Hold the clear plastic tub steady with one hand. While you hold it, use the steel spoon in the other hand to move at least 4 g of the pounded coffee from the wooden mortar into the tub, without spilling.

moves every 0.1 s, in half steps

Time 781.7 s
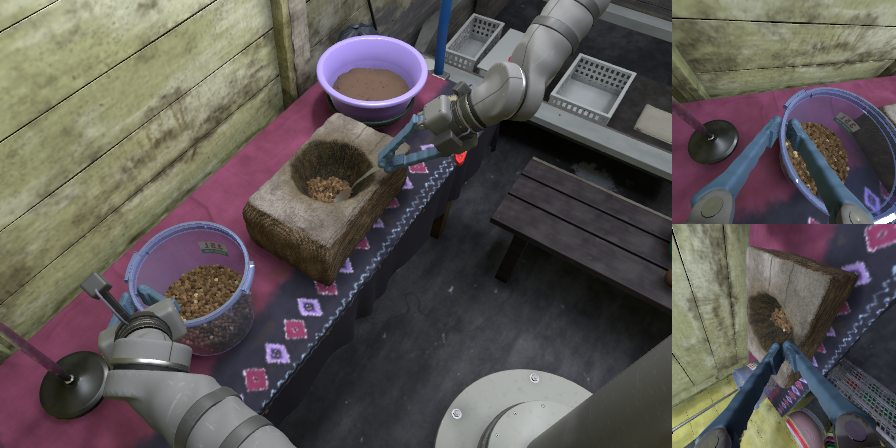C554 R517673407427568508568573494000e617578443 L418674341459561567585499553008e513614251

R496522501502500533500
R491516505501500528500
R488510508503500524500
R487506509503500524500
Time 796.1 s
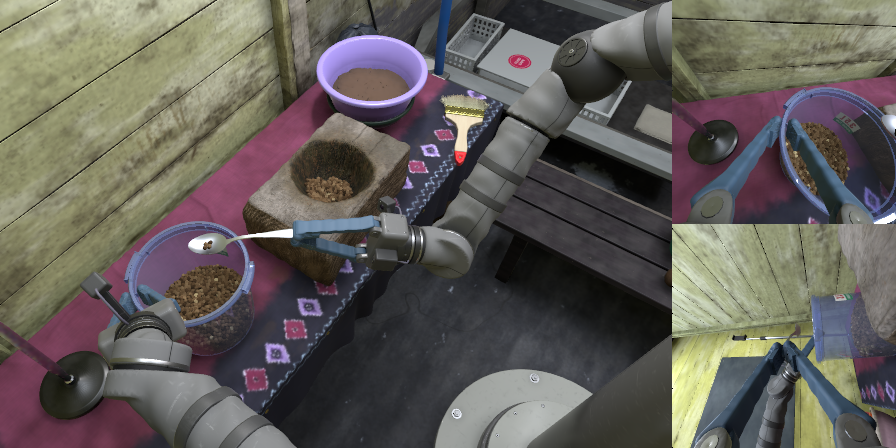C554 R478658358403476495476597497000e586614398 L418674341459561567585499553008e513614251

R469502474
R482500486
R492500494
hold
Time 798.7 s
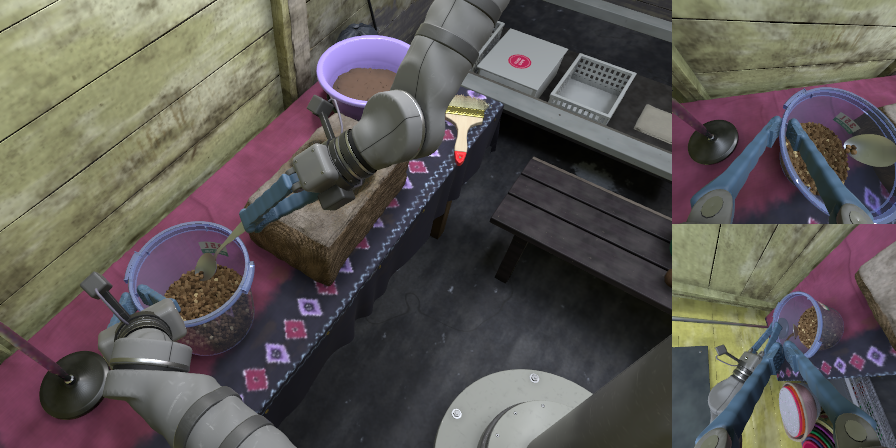C554 R464642352423563490550570551000e562549403 L418674341459561567585499553008e513614251

R479488494511492477500e476432433
R487492498e486460457
hold
hold
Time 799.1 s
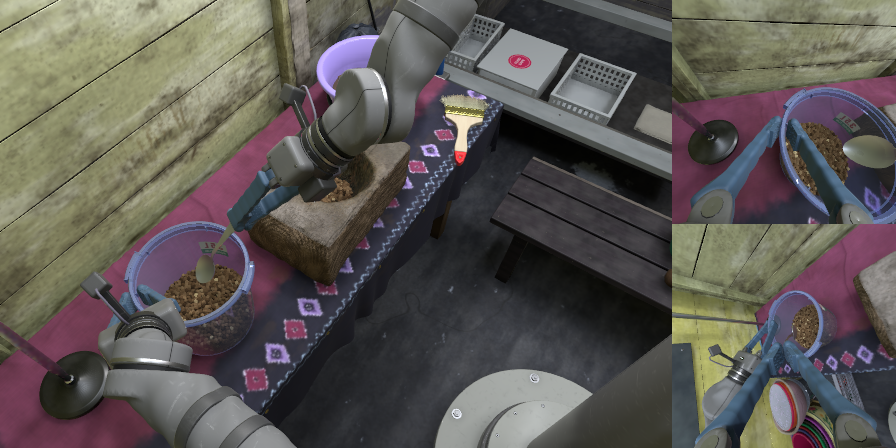C554 R461641352430570491555562556000e559540394 L418674341458561567585499553008e513614251

hold
hold
hold
R504494502500504500500
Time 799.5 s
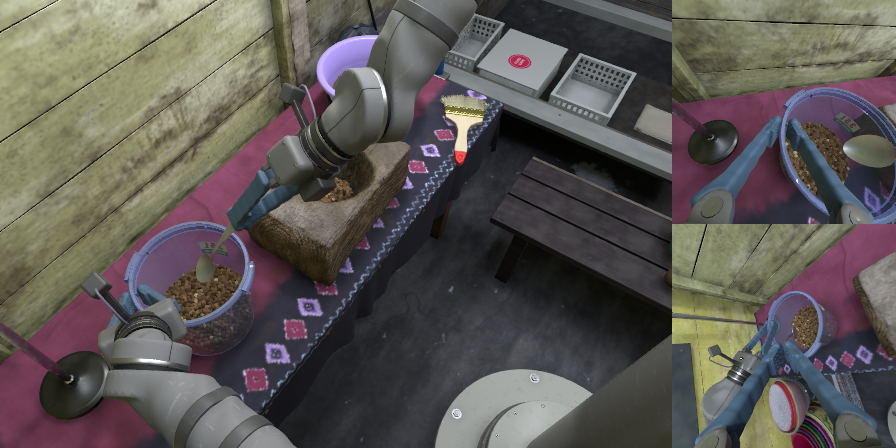C554 R461641352430571491555562556000e559540394 L418674341459561567585499553008e513614251

R512484505498508501500e508500522
R526468512496518501500e518502542
R539456517494528502500e526508560
R549450523494536502500e526500554
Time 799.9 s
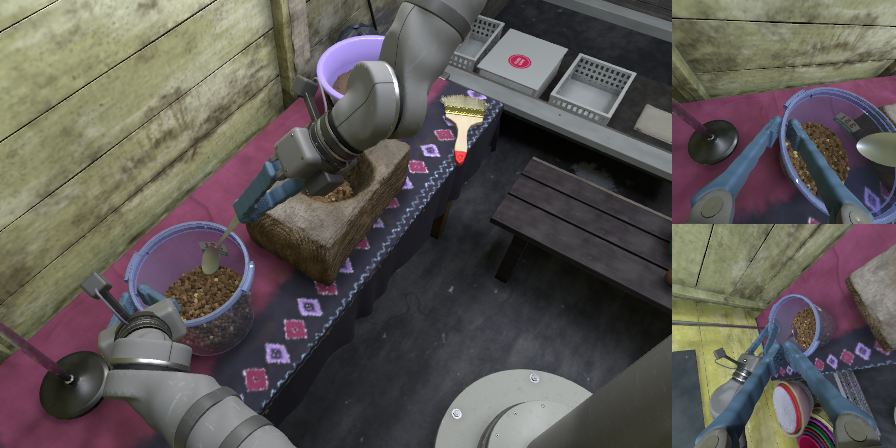C554 R465636353429570496559563550000e562540399 L418674341459561567585499553008e513614251

R556454528494540502500
R557464535491542502500
R557478541491544502500
R555488545490546501500
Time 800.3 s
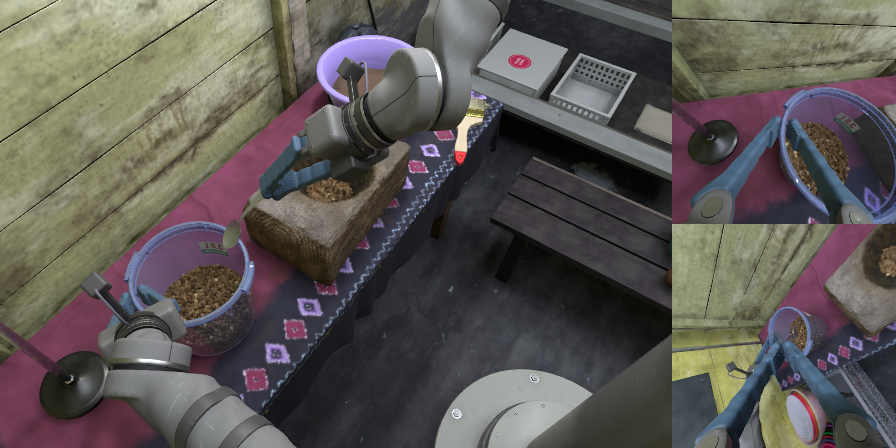C554 R474630358428569510568566532000e565539406 L418674341459561567585499553008e513614251

R555494545490546501500
R554498546491546502500
R555500548491546502500e504492505
R554504546491546502500e502492499
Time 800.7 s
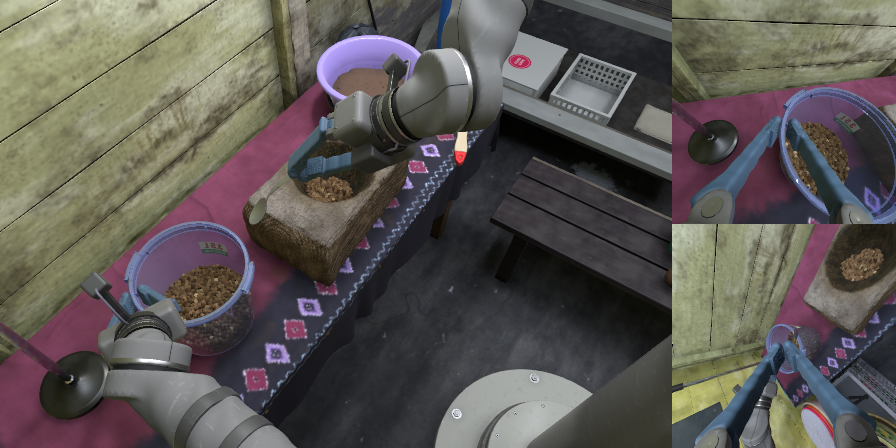C554 R484629366432569524573568510000e567538408 L418674341459561567585499553008e513614251

R554508546491546502500
R551514546491546502500
R550518544493546504500
R548520546493546504500
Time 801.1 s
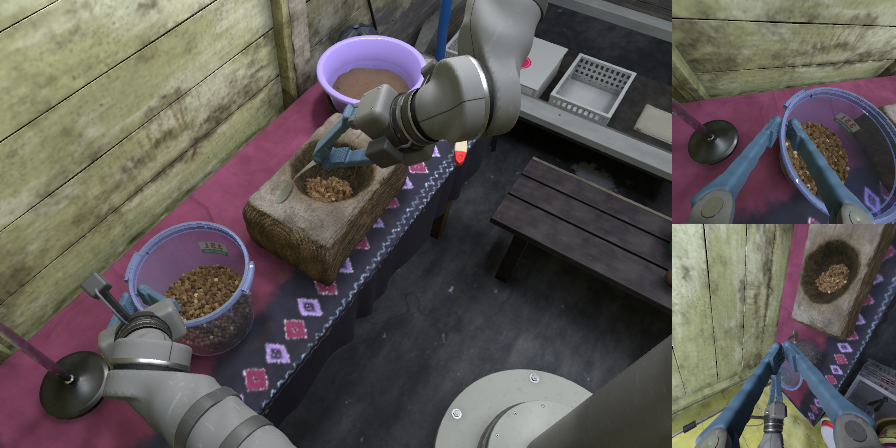C554 R492631373439570537571569487000e567538409 L418674341459561567585499553008e513614251

R548520546493544504500
R548520546493544504500
R548522546492544507500
R544528544492546507500
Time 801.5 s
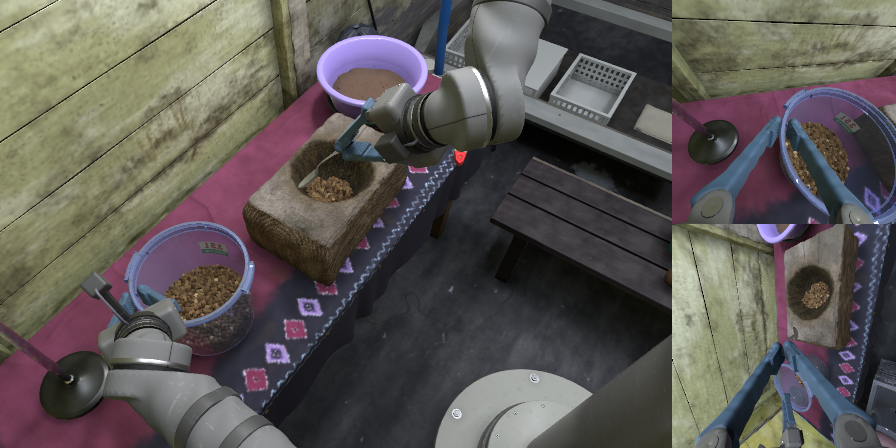C554 R500634381448570548563570467000e567539409 L418674341459561567585499553008e513614251

R541536544492546507500
R537546542494544505500
R534550539495540507500
R525544531497532505500
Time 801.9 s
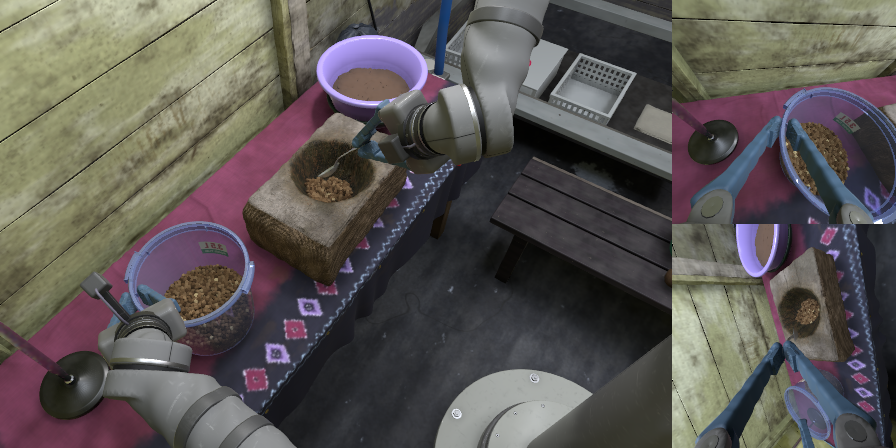C554 R507641388458570558550571449000e566543408 L418674341459561567585499553008e513614251

R520536523497524503500e498534501
R509520513e502524506
R505510506
hold
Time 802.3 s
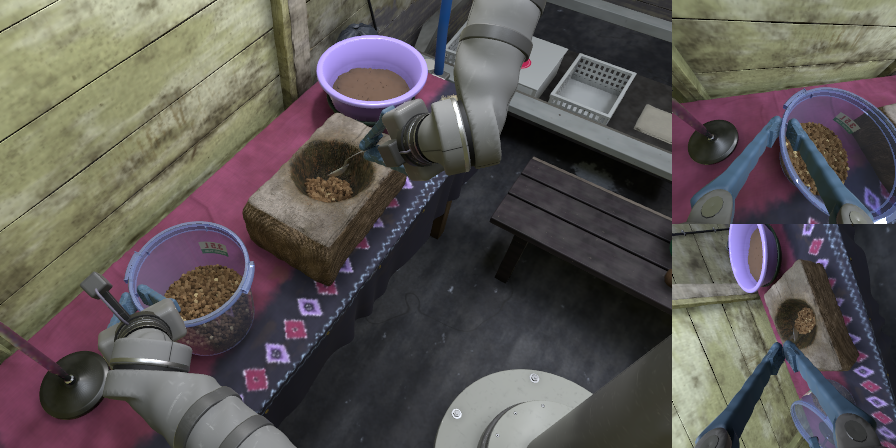C554 R509645391464571561543570444000e566548408 L418674341459561567585499553008e513614251

hold
hold
R503508500502504499500
R503518500503508497500
R504536502505514496500
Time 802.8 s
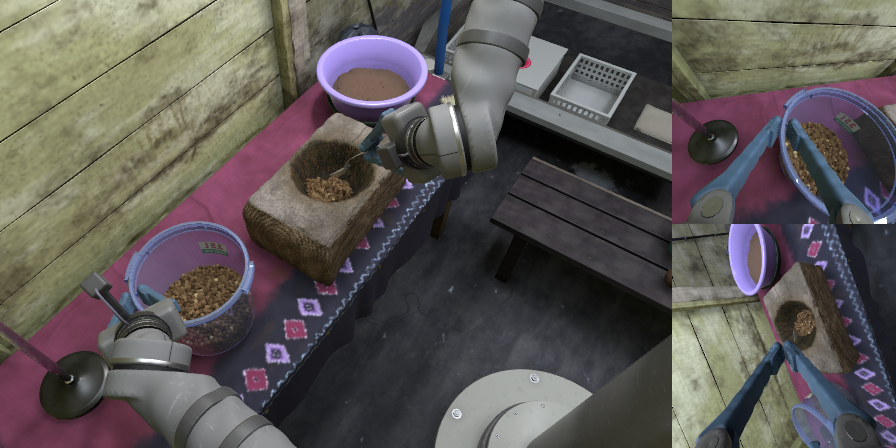C554 R510647391466571562542571443000e565548407 L418674341459561567585499553008e513614251

R503554503505516493500e486558478
R502574506501514492500e496584490
R504586507498510491500e504590499
R504586510495504494500
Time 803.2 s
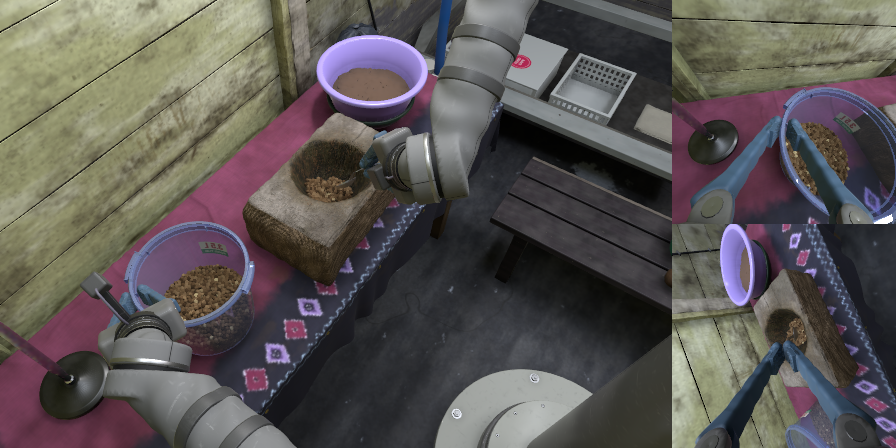C554 R510657392474571565541569440000e564560404 L418674341459561567585499553008e513614251

R501576510495500497500
R498558510495498497500
R497544508497500500500e514546507
R500536506505500503500e514556501
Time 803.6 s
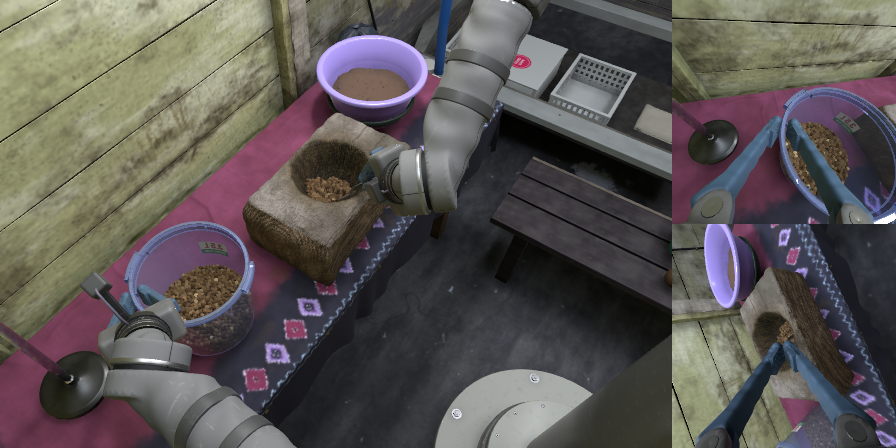C554 R510669394476574563542567438000e565569405 L418674341459561567585499553008e513614251

R503534503515500511500e513570491
R501530502522498516500e511576479
R500528500524498519500e508570472
R497522503524500519500e509566471
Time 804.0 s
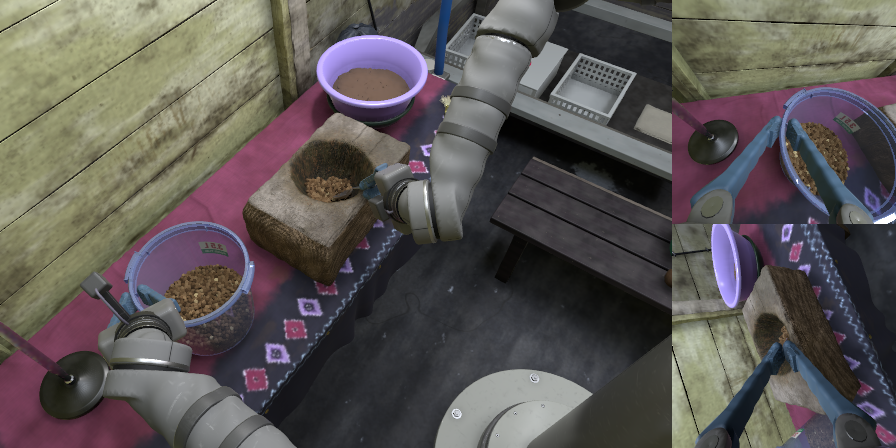C554 R510674394471564571537576447000e567580403 L418674341459561567585499553008e513614251

R494518505523500517500e513564473
R490512506520500514500e512554474
R485510508519500513500
R484506506519498513500e508542472
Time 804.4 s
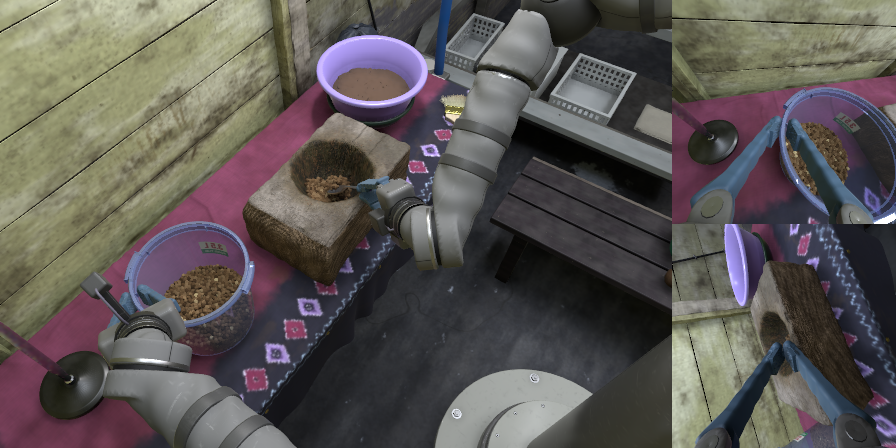C554 R508676395466552578530585456000e569590398 L418674341459561567585499553008e513614251

R486504505520498514500e513550473
R489502499522498516500e513550470
R492502499523500517500
R493500498524500516500
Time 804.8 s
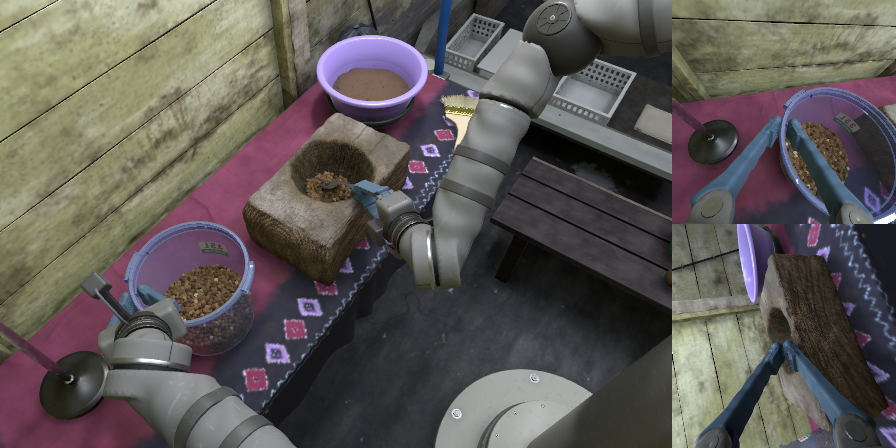C554 R507677396463541583524591466000e570598393 L418674341459561567585499553008e513614251

R493500498524500516500e514546458
R496500498524498516500e521552463
R499500498523500517500
R500498500523498517500
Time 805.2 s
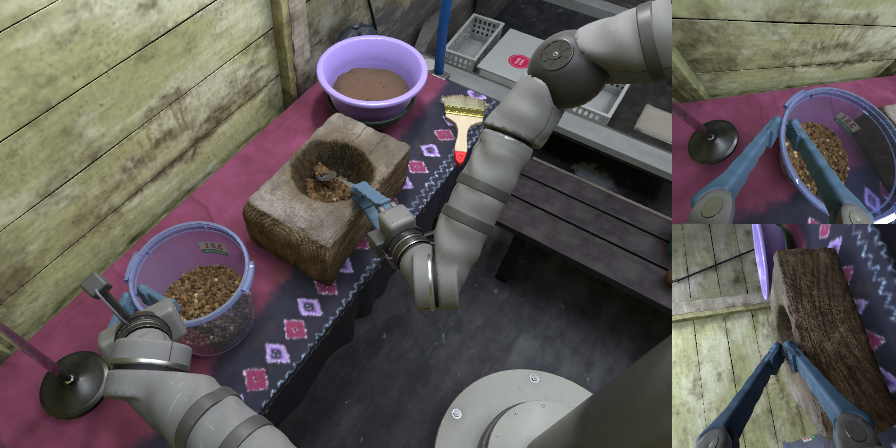C554 R506677395460526588515597479000e573605386 L418674341459561567585499553008e513614251

R498496501522498516500e518538466
R498494501520498514500e519536467
R500494500519500513500e520536469
R503490500519500513500e519532470
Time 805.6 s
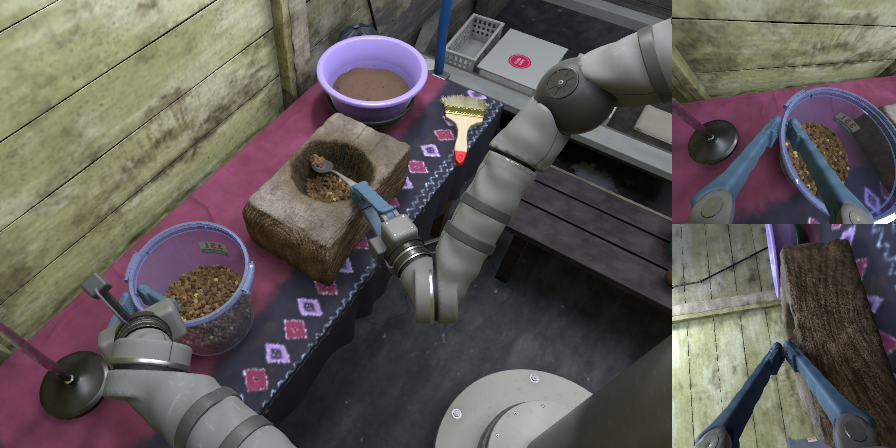C554 R505676396458510590506599492000e576612380 L418674341459561567585499553008e513614251

R503486497518500511500e519530473
R506478489519500513500e521530476
R513468481520500514500
R517460474524498516500
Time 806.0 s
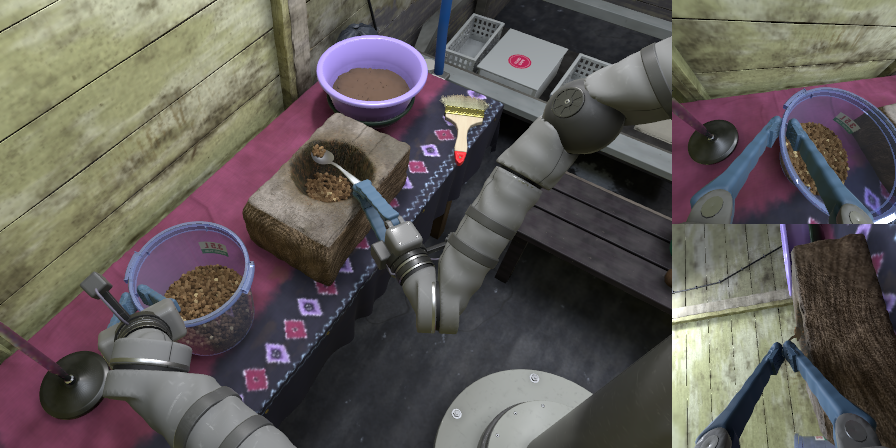C554 R507672394458497591499600503000e579617376 L418674341459561567585499553008e513614251

R519454470526498517500
R515454463523494517500
R509458455518488514500
R498468449514480509500
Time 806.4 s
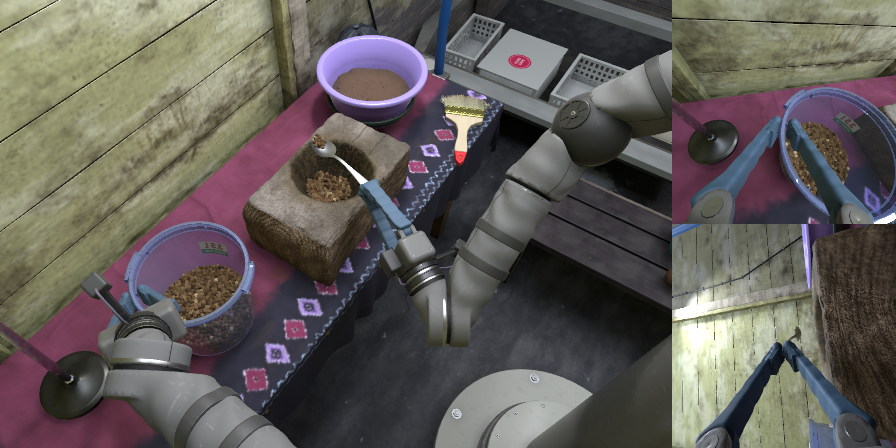C554 R509665387455483587490598514000e583620374 L418674341459561567585499553008e513614251

R488476444509472508500e512508511
R479480439507468505500e509504513
R474484437504464505500e503500519
R471484440503464503500e496492520
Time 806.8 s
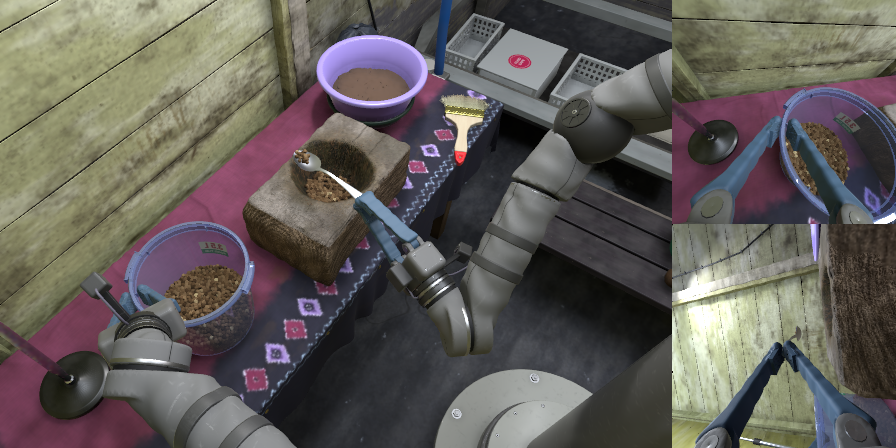C554 R505662377440478577484598515000e584621376 L418674341459561567585499553008e513614251

R468486443503462503500e492488521
R466486442501462502500e489486521
R463486445501462502500e487482519
R461488446501462502500e486480520
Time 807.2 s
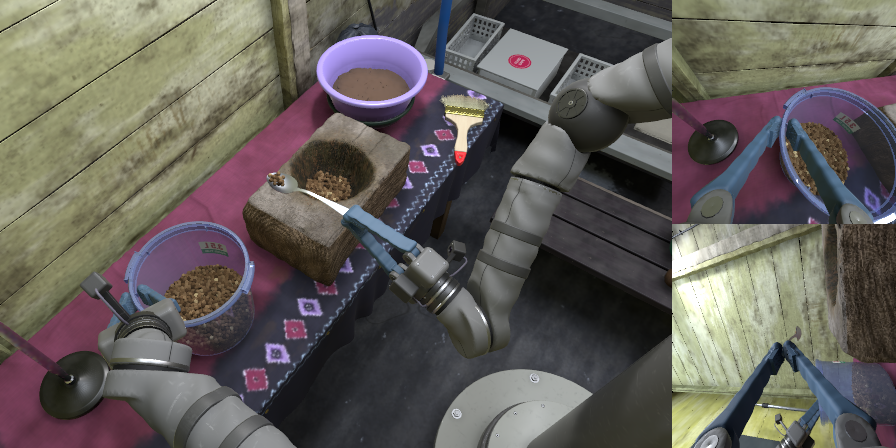C554 R500659368426477563480597512000e583619379 L418674341459561567585499553008e513614251

R458490452501460502500e484478522
R455492457501460502500e481474524
R451494463500458500500e481472527
R447496470502456499500e481468530
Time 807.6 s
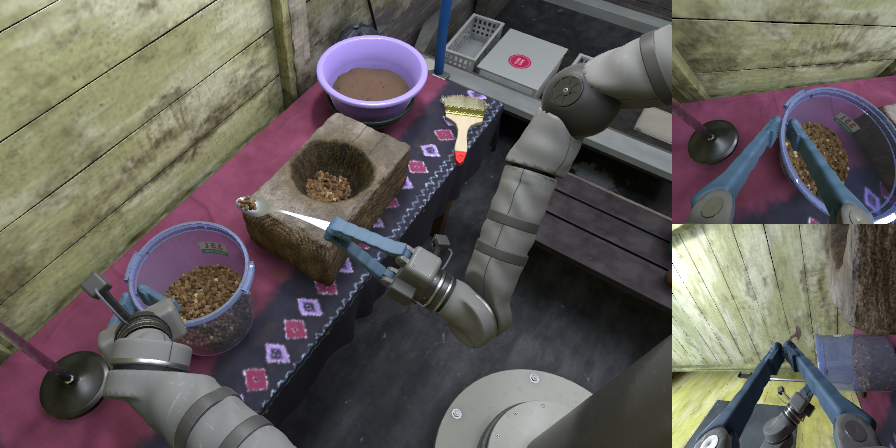C554 R492658361413476544477597508000e580615382 L418674341459561567585499553008e513614251

R444500475502454499500e480466531
R441502478502454499500e480466528
R439502479500454500500e481468524
R442502482500458500500e486474518
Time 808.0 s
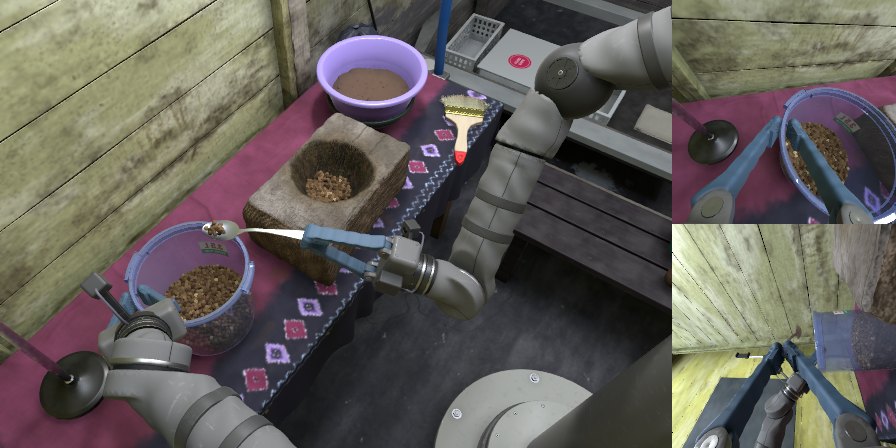C554 R482658357405475520475597502000e577610386 L418674341459561567585499553008e513614251

R447502485500464500500e491482514
R460500490500472497500e494488508
R471502494500480497500e497492508
R483500496
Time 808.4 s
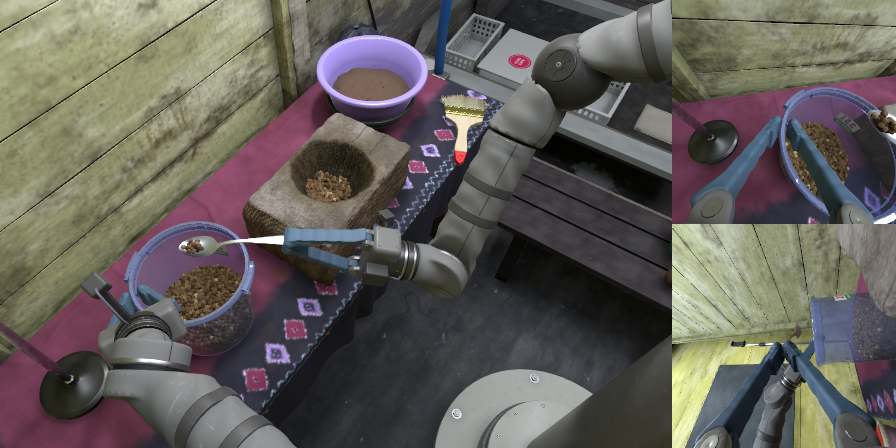C554 R475658356403476505476597498000e576608388 L418674341459561567585499553008e513614251

hold
hold
R500500500
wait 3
R500498500500500497500
R500494500499500493500e501488523
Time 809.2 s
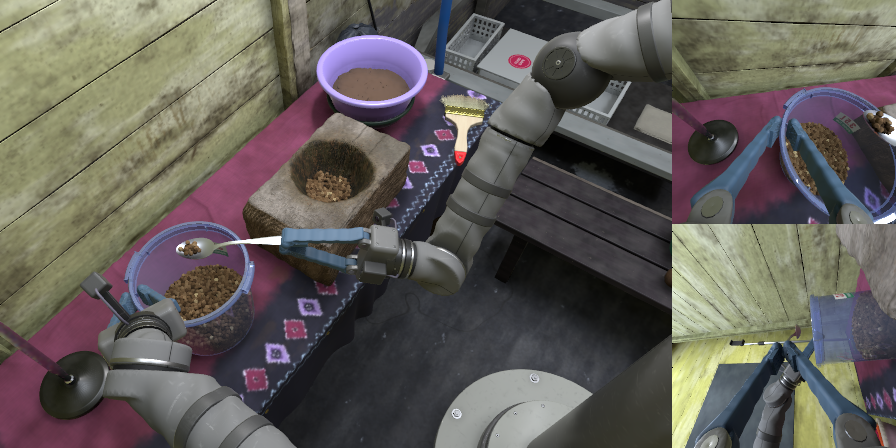C554 R475658355403477504476597498000e575607388 L418674341459561567585499553008e513614251

R500486500500500484500e500474545
R500478500499498477500e500460564
R499470498499498469500e499446575
R494466500498498464500e499436575
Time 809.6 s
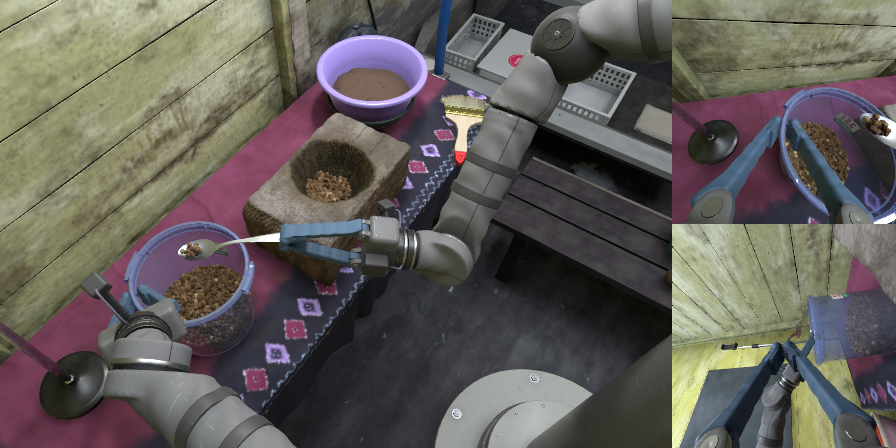C554 R475655356401489504489599497000e575602397 L418674341459561567585499553008e513614251

R493462498500496460500e498432571
R489464496498496459500
R486464496500496457500
R485466495499498456500
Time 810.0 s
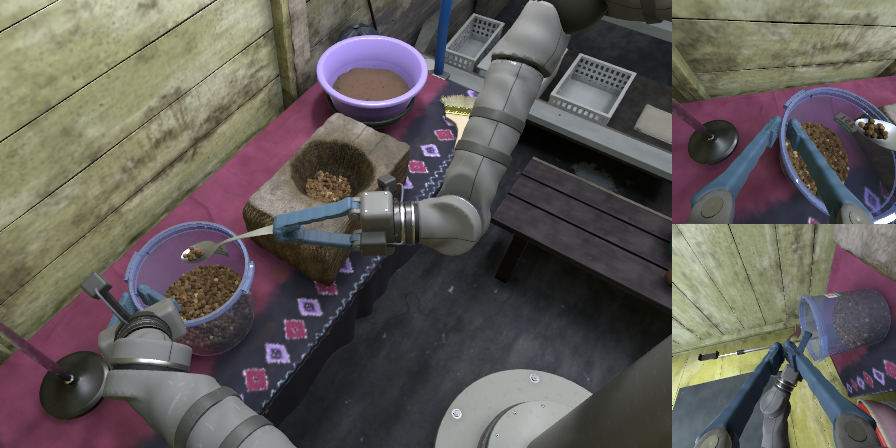C554 R473650355400509503509600496000e574590408 L418674341459561567585499553008e513614251

R482468495499498456500
R479470494500500455500e464388505
R475472495500500455500e460380490
R473472494500500452500
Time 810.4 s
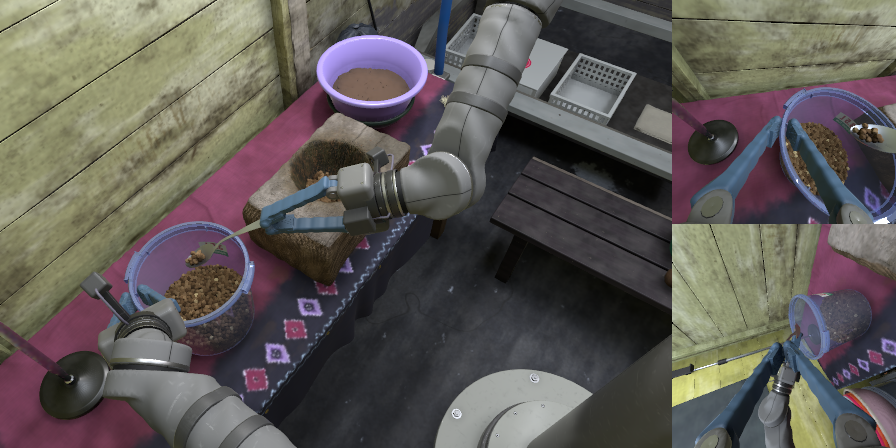C554 R469644355407536502536593496000e569572409 L418674341459561567585499553008e513614251

R472476495500500452500
R469476495502500451500e465384457
R468478494502500453500e468402448
R464478492501500456500e471422443
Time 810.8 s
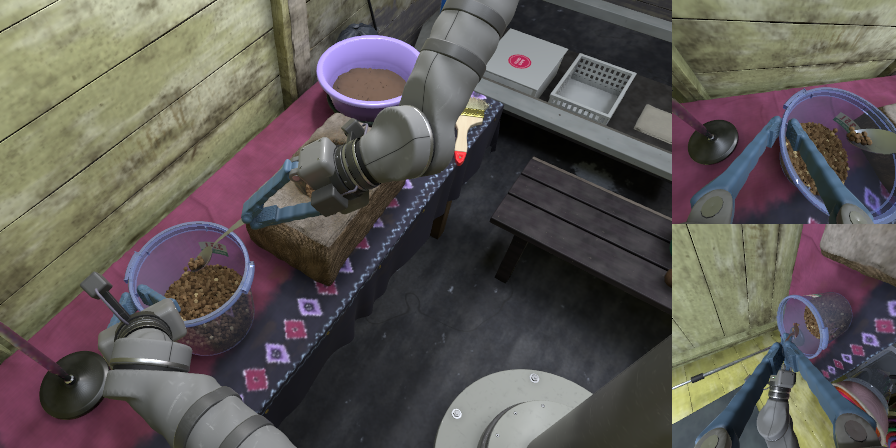C554 R465641354418557502557582497000e563554403 L418674341459561567585499553008e513614251

R464482492501502459500e474442440
R464484492501502462500e476464442
R469488492501502467500e480486453
R478492493500500476500e488502468
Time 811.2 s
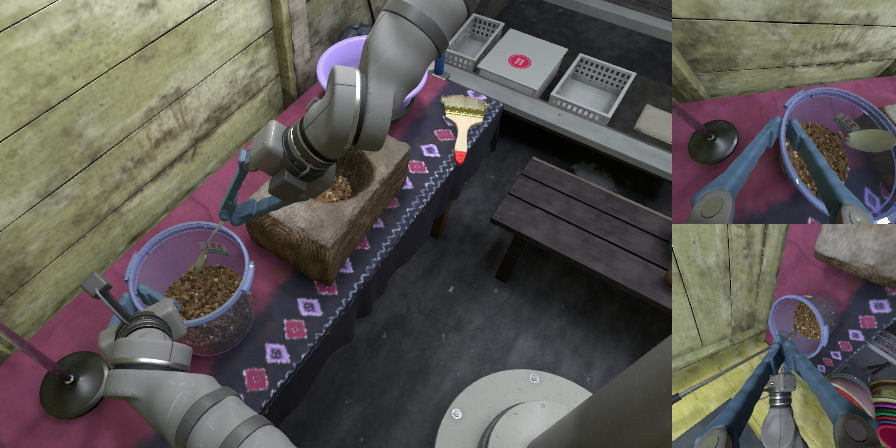C554 R458638353435576503576565496000e558546394 L418674341458561567585499553008e513614251

R488496495
hold
hold
hold
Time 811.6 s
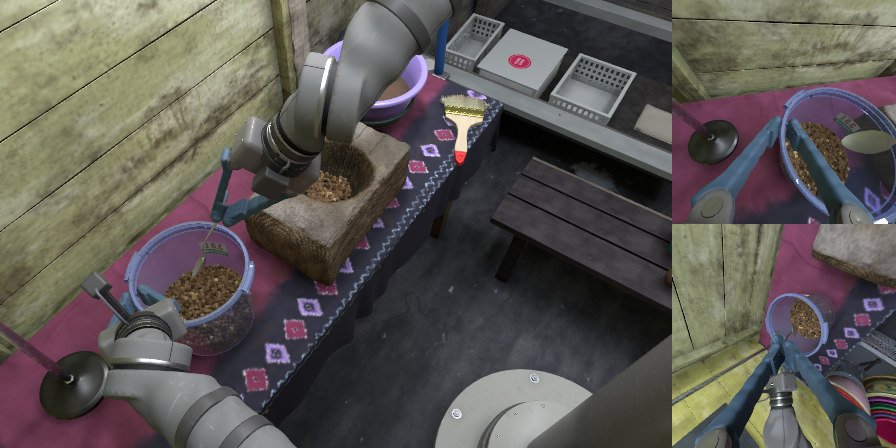C554 R457637352440580503580560497000e558547392 L418674341458561567585499553008e513614251

hold
hold
R508492506
R519482513498500501500
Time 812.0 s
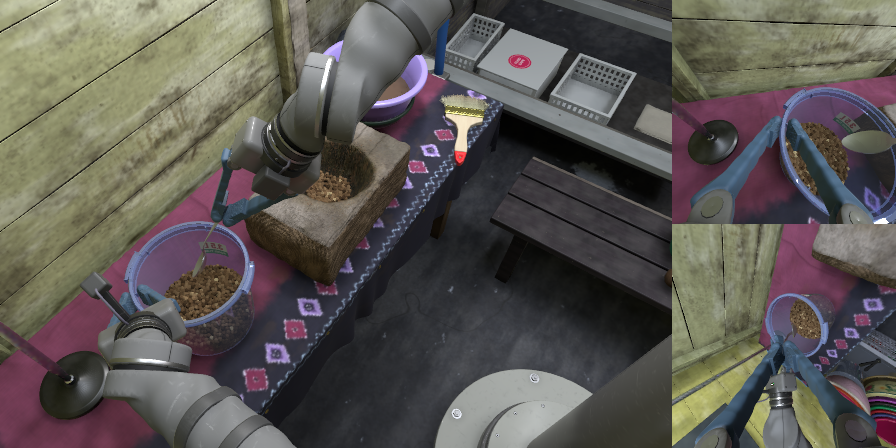C554 R457637352440580503580560496000e558547392 L418674341459561567585499553008e513614251

R535464525497498503500
R551452537494498502500
R567450555495498504500
R580458571495498504500
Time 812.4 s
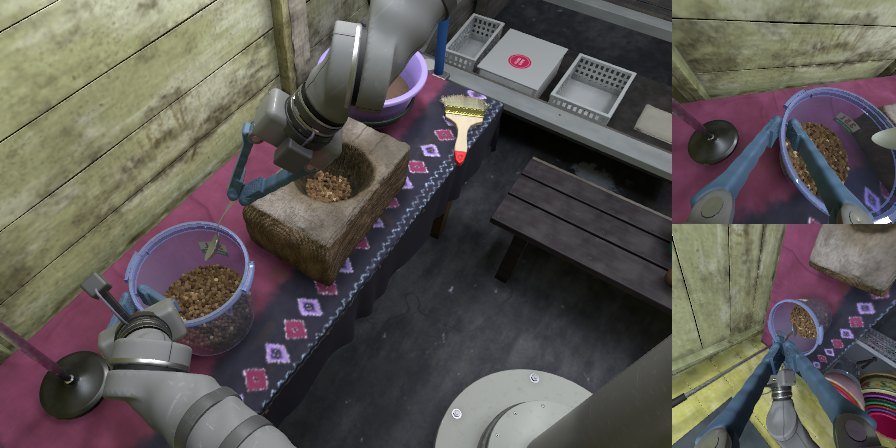C554 R464630358438579501578562496000e563540402 L418674341459561567585499553008e513614251

R589472584498498504500
R594486596500498506500e584476608
R598500600502498506500
R598512603502498506500
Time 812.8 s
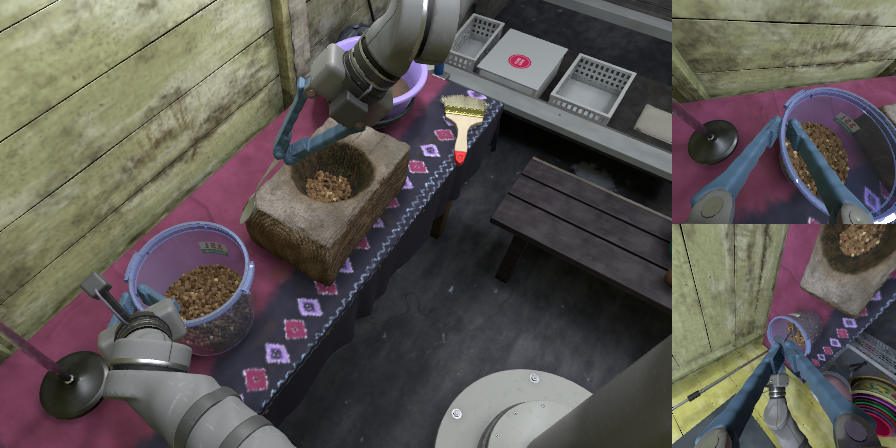C554 R480627373435576500576565497000e576535420 L418674341459561567585499553008e513614251

R598522600502498506500
R597530599502498506500
R596536597502498506500
R596540597502498506500
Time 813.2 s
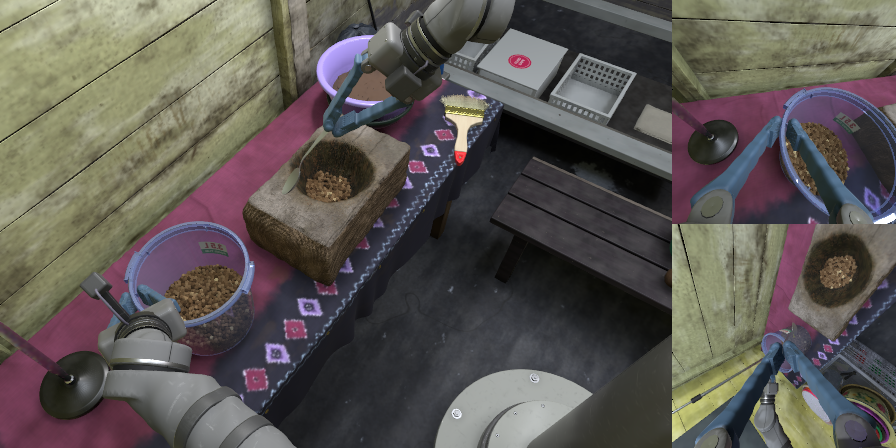C554 R496631389433574500574567499000e594540436 L418674341459561567585499553008e513614251

R593546594504500507500e613544566
R589554590e611548557
R583568579504500505500e607568547
R575580570e604582537
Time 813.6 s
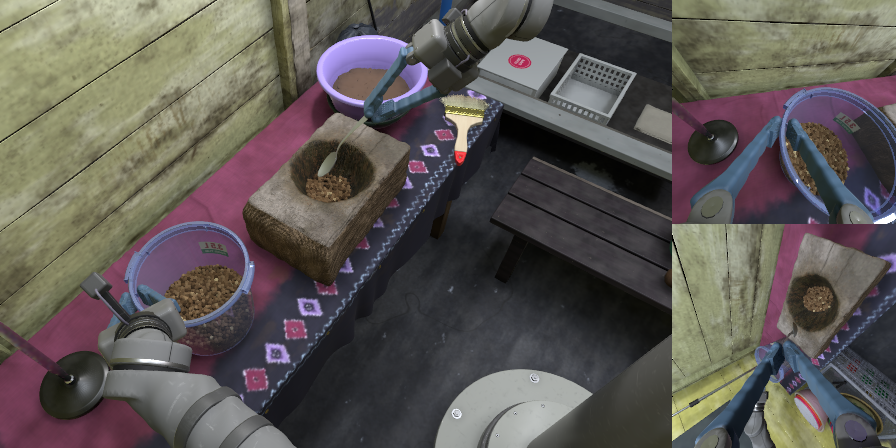C554 R511640404430572502572570500000e613548446 L418674341459561567585499553008e513614251

R562592555e578584522
R546600540503500500500
R524602521502500496500
R509598508502500493500
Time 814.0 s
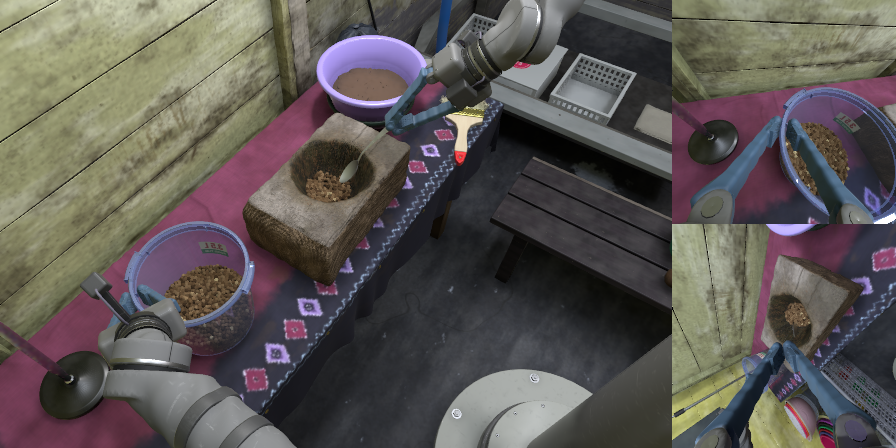C554 R519653411430572502572570501000e622562448 L418674341458561567585499553008e513614251

R497582500
R495566497500500494500
R493548498500500497500
R495538497500500503500
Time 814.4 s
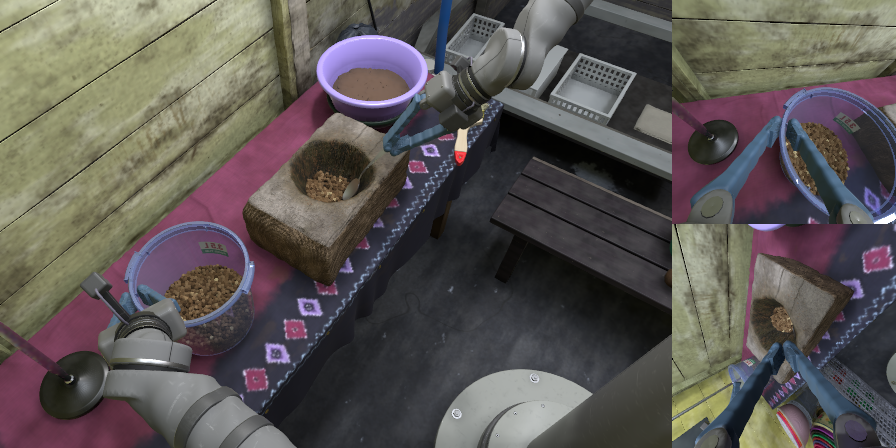C554 R519668411433574502574567501000e618569446 L418674341459561567585499553008e513614251

R497532497499500514500
R500532497498500525500
R499528498499500530500
R494522500499500530500
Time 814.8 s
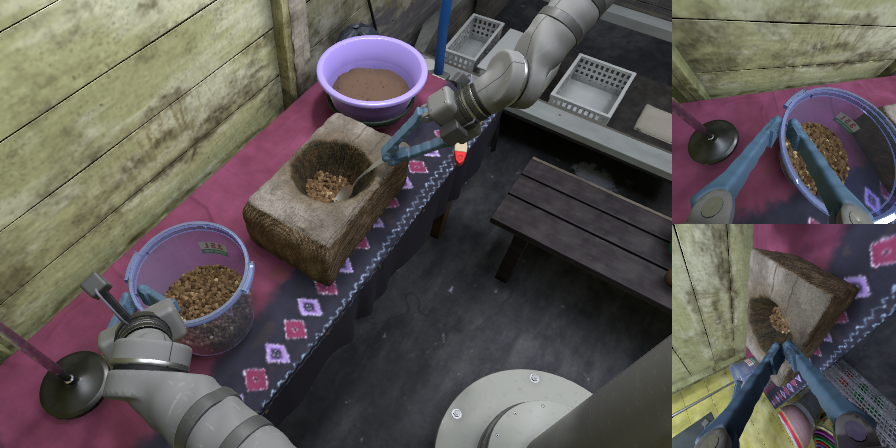C554 R519673411427569502569573501000e624580445 L418674341459561567585499553008e513614251

R490516501500500527500
R487514503498500525500
R486510505498500525500
R487506506500500524500
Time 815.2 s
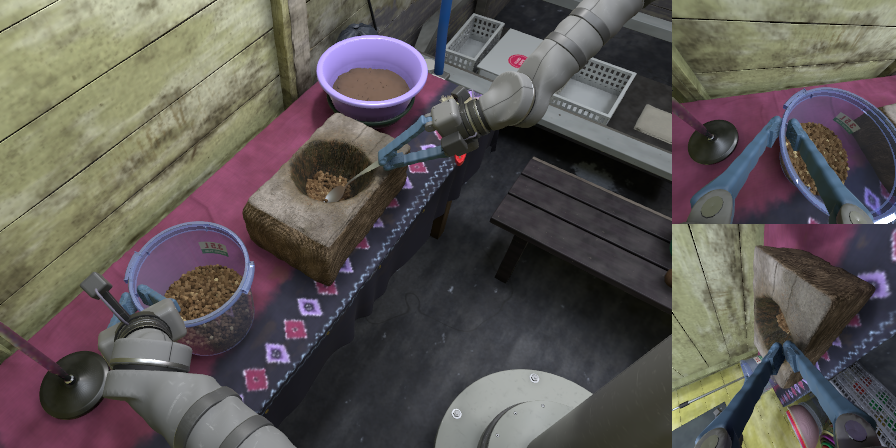C554 R516676411417556502556583501000e630591442 L418674341459561567585499553008e513614251

R488502508500500524500
R491500508498500525500e534552475
R494500508500500527500
R497500505498500528500
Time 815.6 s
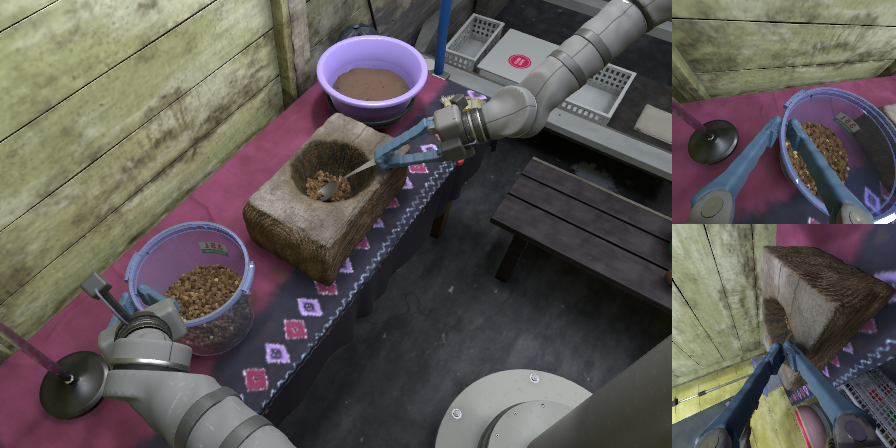C554 R515676412411545501545589500000e636599438 L418674341459561567585499553008e513614251

R498498504498500528500
R500498503498502528500
R498496501500500527500
R499496498501500526500
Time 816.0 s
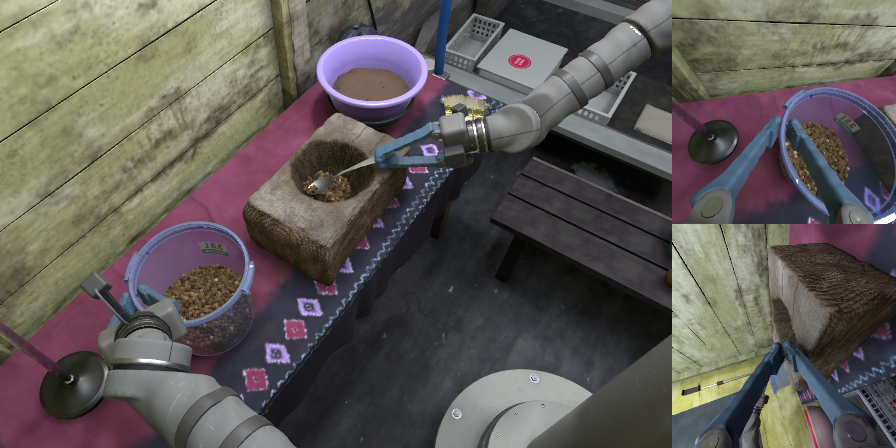C554 R514676413404529501529596499000e641608433 L418674341459561567585499553008e513614251

R497494500501500526500
R499494498500500524500
R500492500500500524500
R502490499499500523500
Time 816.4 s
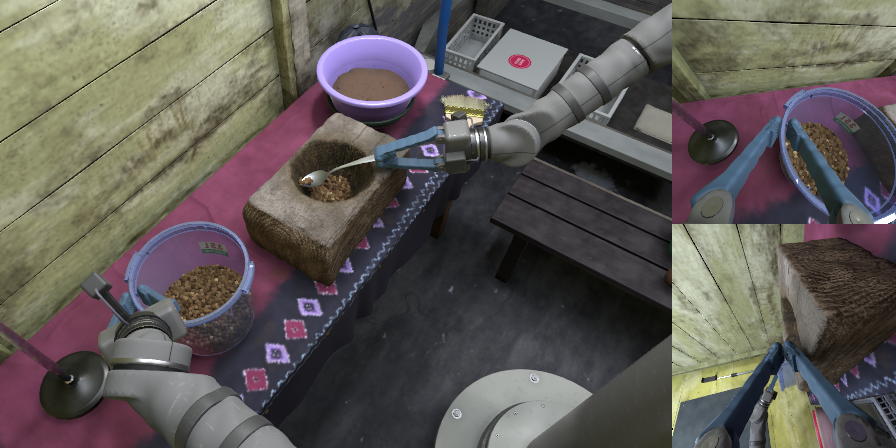C554 R514675413401516501516599500000e641612429 L418674341458561567585499553008e513614251

R506486498498500525500
R514482501498500528500
R524474500498500534500
R531466499499500535500
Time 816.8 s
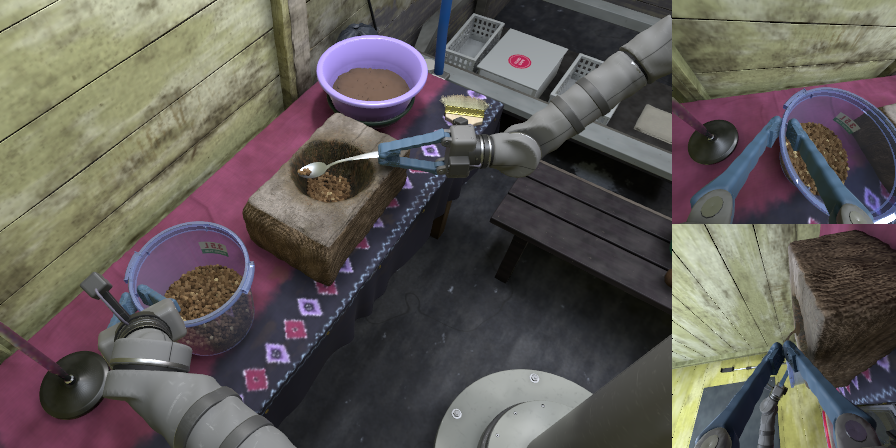C554 R516672413400500501500600499000e641615427 L418674341459561567585499553008e513614251

R530458492498500534500
R524456485499500530500
R502458466499500523500
R482466449499498517500
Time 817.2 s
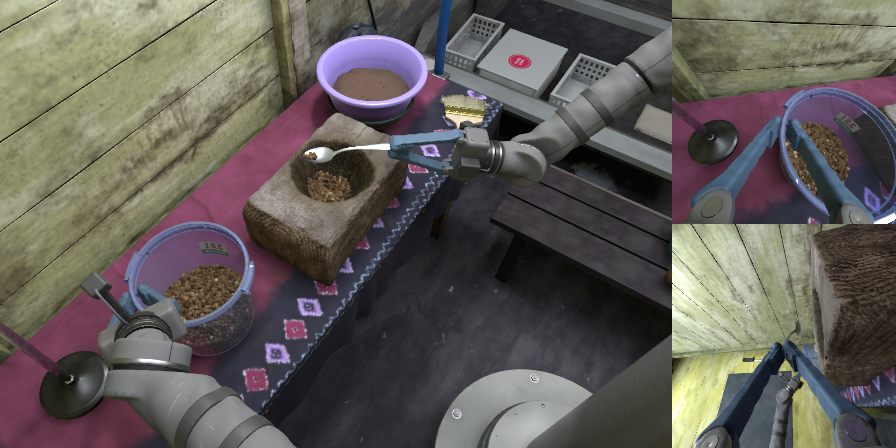C554 R520666411401483501483599499000e643618424 L418674341459561567585499553008e513614251

R461472431499498511500
R446478420499496508500
R436480412
R432482410500496503500
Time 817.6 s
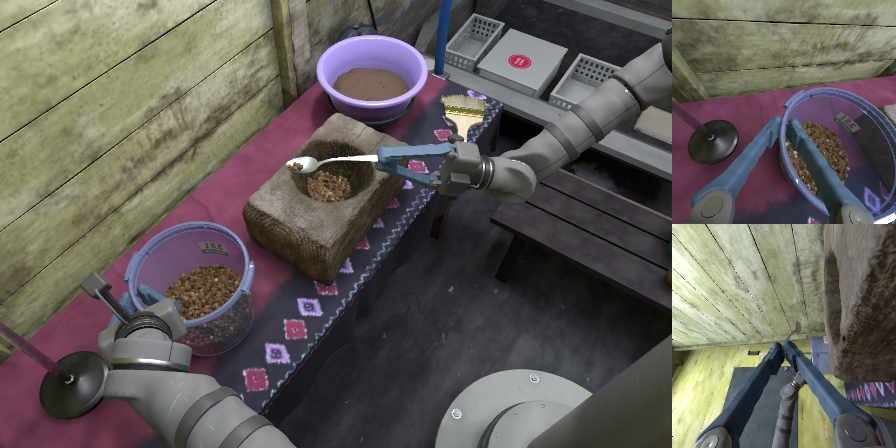C554 R512661399403478500478597498000e637623419 L418674341459561567585499553008e513614251

R432482408500496503500
R432486408
R431488409501496502500e435518456
R429492410500496500500
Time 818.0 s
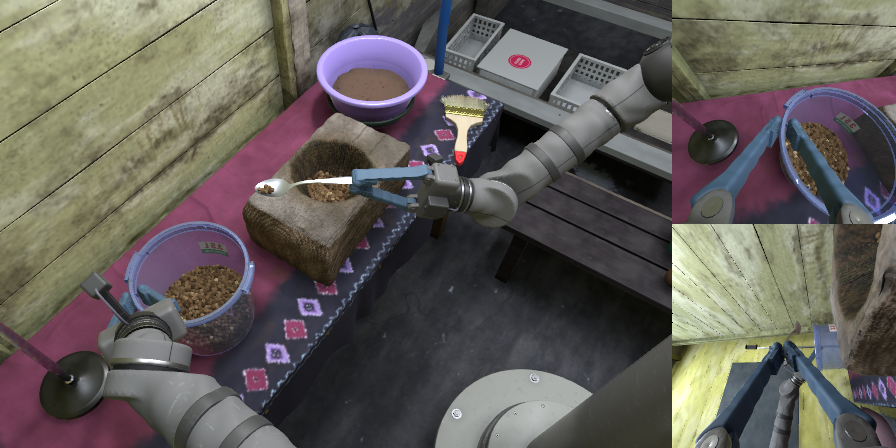C554 R500659384403476498476597497000e627627411 L418674341459561567585499553008e513614251

R427494410500496500500
R425496411500496500500
R424500413500496500500
R425500417
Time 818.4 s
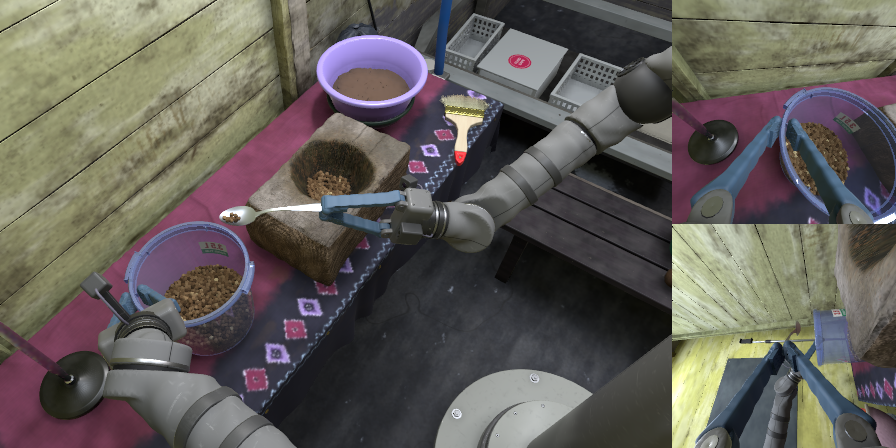C554 R489658371403475496475597497000e615629402 L418674341459561567585499553008e513614251

R431502425500496497500
R442502434
R456502453
R468500467500498500500
